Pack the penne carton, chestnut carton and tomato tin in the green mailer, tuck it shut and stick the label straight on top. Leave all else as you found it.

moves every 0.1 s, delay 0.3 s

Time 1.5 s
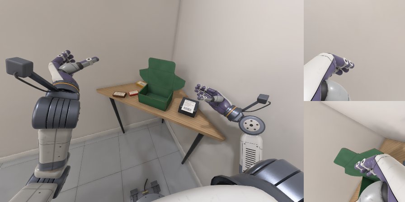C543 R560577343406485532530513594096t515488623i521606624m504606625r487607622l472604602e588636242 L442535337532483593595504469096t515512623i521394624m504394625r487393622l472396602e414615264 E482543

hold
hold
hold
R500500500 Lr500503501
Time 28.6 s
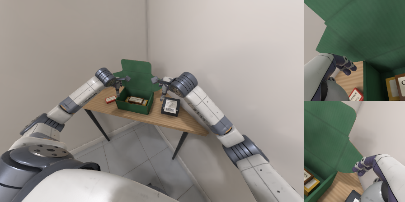C545 R518595358475594524503477597084t515497624i523596625m507596625r490540566l478539559e586599279 L443616385498599511514512402084t515503624i524404625m506404626r490460566l479461557e394595297 E522545

L461524507502484487500
L476517504501490491500
L489509501501495496500
hold
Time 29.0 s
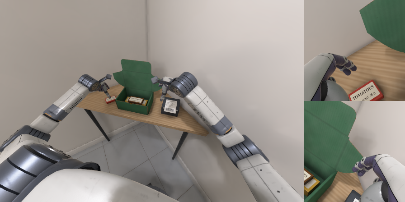C545 R518596358475594523503477597084t515497624i523596625m507596625r490540566l478539559e586599278 L420626390521596519546507411084t515503624i524404625m506404626r490460566l479461559e388598284 E522545

hold
hold
hold
L502506502t500495500i500505500m500504500
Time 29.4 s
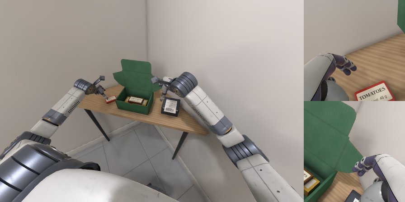C545 R518596358475594523503477597084t515497624i523596625m507596625r490540566l478539559e586599278 L414630391527594522554504416084t515503624i524404625m506404626r490460566l479461559e388601281 E522545

L504512503
L507520504i500505500m500505500
L509525505t500496500i500505500m500505500
L509528505500499500500t500496500i500505500m500505500
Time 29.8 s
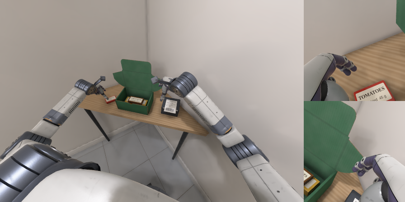C545 R518596358475594523503477597084t515497624i523596625m507596625r490540566l478539559e586599279 L414632392527594522554504416079t515500625i524406625m506406626r490460566l479461559e389601281 E522545

L508526504t500496500i500505500m500505500
L506519503t500496500i500505500m500505500
L504513502t500496500i500505500m500505500
Lt500496500i500505500m500505500
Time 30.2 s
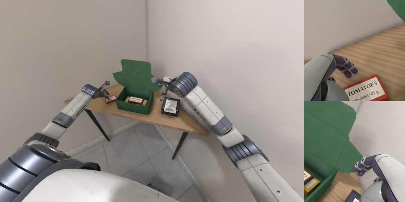C545 R518596358475594523503477597084t515497624i523596625m507596625r490540566l478539559e586599278 L418642393527594522555504417068t515495625i524413625m506412626r490460566l479461559e393606282 E522545

L501502501t500496500i500505500m500505500
Lt500496500i500505500m500505500
Lt500496500i500505500m500505500
Lt500496500i500501500m500505500
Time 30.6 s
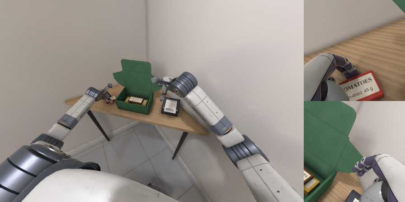C545 R518596358475594523503477597084t515497624i523596625m507596625r490540566l478539559e586599278 L419646394526594522555505417058t515491625i524418625m506418626r490460566l479461559e395609283 E522545

Lt500501500i500499500m500505500
Lt500497500i500502500m500502500
Lt501489499i499506499m500505498r500500498l500500498
Lt501481498i499509499m500508498r500500497l501500497
Lt501480498i499509499m500509498
Lt501480497i499510499m500510498r500500497l501499497
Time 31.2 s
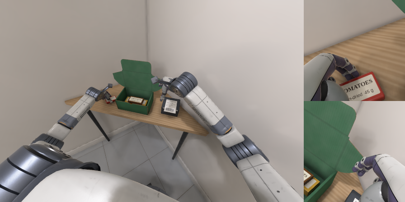C545 R518596358475594523503477597084t515497624i523596625m507596625r490540566l478539559e586599279 L419646394526594523555505417053t515490625i524421625m506421626r490460566l479461559e396609283 E522545

L500499500t501480497r500500497
L500497500l500500498
L500488500500502500500m499510498r500500497l500500498
L501476500500506500500
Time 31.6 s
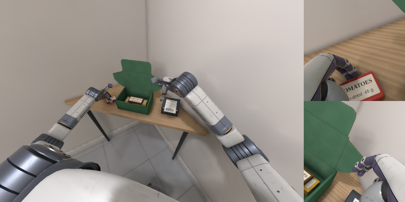C545 R518596358475594523503477597084t515497624i523596625m507596625r490540566l478539559e586599279 L419646394526594522555504417050t515487625i523423625m507422625r490460562l479460556e396609283 E522545

L505463498500512500500r500499497l500499498e483476504
L511453496500519500500
L521449494500525500500
L531453491500528500500r500499498l500499499
